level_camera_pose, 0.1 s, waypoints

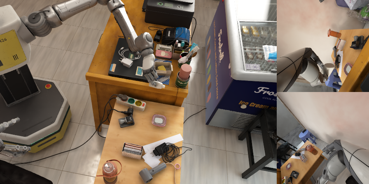R -382 854 414, 61 58 54, 39 38 -84, 104, tips 9 -10 133, 25 112 135, 7 113 135, -11 113 131. L 163 996 816, 55 73 -41, 29 29 91, 7, tips 16 -34 134, 17 -67 135, 7 -49 67, -11 -47 60. Camera 1212, 6 80 60, 100 -7 0
R404714354561558554539538416104t500500500i500500500m500500500r500500500 L541749454555573459529529591007t500500500i500500500m500500500r500500500

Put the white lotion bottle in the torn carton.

R404714353561558554539538416104 L543748461556573460524532592000t501490497i501510497
